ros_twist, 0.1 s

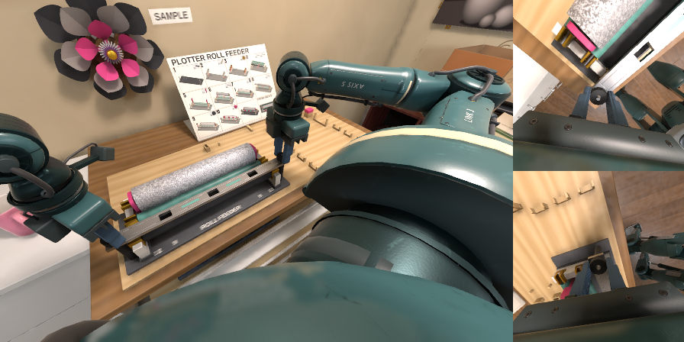R 311 -380 967, 0 0 -100, -96 29 0, 28. L 390 24 965, 1 0 -100, -94 -35 -1, 28. Base. Head -45 45. Camera 87 -58 1293, 50 -50 -71, -71 -71 0

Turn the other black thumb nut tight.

right_twist: {linear: {x: 0.000, y: 0.000, z: 0.000}, angular: {x: 0.00, y: 0.03, z: -2.12}}
right_gripper: {position: 0.000}
left_twist: {linear: {x: 0.000, y: 0.000, z: 0.000}, angular: {x: 0.00, y: 0.00, z: -2.05}}
left_gripper: {position: 0.000}
cmd_vel: {linear: {x: 0.000, y: 0.000}, angular: {z: 0.00}}
head: {pan: 0.00, tilt: 0.00}
